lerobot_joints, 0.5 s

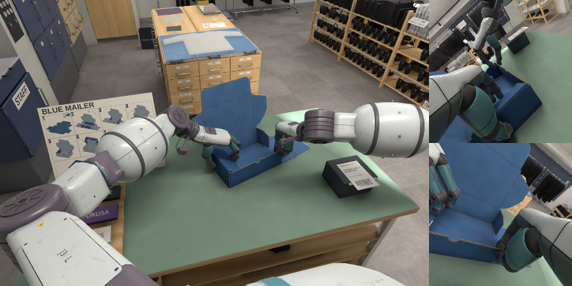R joints 88 45 -83 111 28 -71 75, 748 -120 892, 12 0 -99, 99 -1 12, 0, tips 22 49 152, 25 72 153, 9 55 79. L joints 89 42 -79 82 115 -52 -65, 769 95 880, 7 -19 -98, -5 98 -19, 59, tips 22 -18 153, 30 -98 155, 6 -97 154. Torso joints 482. Base. Camera 89 253 1535, 76 -14 -64, -21 -98 -3
{"right_j1.pos": 87.7, "right_j2.pos": 44.9, "right_j3.pos": -82.6, "right_j4.pos": 110.7, "right_j5.pos": 27.7, "right_j6.pos": -71.0, "right_j7.pos": 74.6, "right_grip.pos": 0, "right_thumb_x.pos": 21.8, "right_thumb_y.pos": 49.3, "right_thumb_z.pos": 151.8, "right_index_x.pos": 24.6, "right_index_y.pos": 71.8, "right_index_z.pos": 153.4, "right_middle_x.pos": 8.9, "right_middle_y.pos": 55.1, "right_middle_z.pos": 79.4, "left_j1.pos": 89.4, "left_j2.pos": 41.6, "left_j3.pos": -79.1, "left_j4.pos": 81.7, "left_j5.pos": 114.7, "left_j6.pos": -52.2, "left_j7.pos": -65.5, "left_grip.pos": 49, "left_thumb_x.pos": 21.7, "left_thumb_y.pos": -18.4, "left_thumb_z.pos": 153.4, "left_index_x.pos": 29.5, "left_index_y.pos": -97.8, "left_index_z.pos": 154.7, "left_middle_x.pos": 5.7, "left_middle_y.pos": -97.5, "left_middle_z.pos": 154.2, "t1.pos": 482.0, "forward.pos": 0.0, "left.pos": 0.0, "turn_left.pos": 0.0}

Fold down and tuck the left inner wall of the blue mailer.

{"right_j1.pos": 87.6, "right_j2.pos": 45.0, "right_j3.pos": -82.6, "right_j4.pos": 110.8, "right_j5.pos": 27.7, "right_j6.pos": -71.0, "right_j7.pos": 74.6, "right_grip.pos": 12, "right_thumb_x.pos": 21.6, "right_thumb_y.pos": 32.2, "right_thumb_z.pos": 152.6, "right_index_x.pos": 22.8, "right_index_y.pos": 82.4, "right_index_z.pos": 154.5, "right_middle_x.pos": 8.9, "right_middle_y.pos": 54.3, "right_middle_z.pos": 92.1, "left_j1.pos": 89.3, "left_j2.pos": 41.5, "left_j3.pos": -79.2, "left_j4.pos": 81.7, "left_j5.pos": 114.7, "left_j6.pos": -52.3, "left_j7.pos": -65.6, "left_grip.pos": 47, "left_thumb_x.pos": 20.7, "left_thumb_y.pos": -20.4, "left_thumb_z.pos": 152.4, "left_index_x.pos": 30.5, "left_index_y.pos": -95.7, "left_index_z.pos": 153.7, "left_middle_x.pos": 5.6, "left_middle_y.pos": -97.6, "left_middle_z.pos": 154.9, "t1.pos": 481.9, "forward.pos": -0.1, "left.pos": 0.0, "turn_left.pos": 0.0}
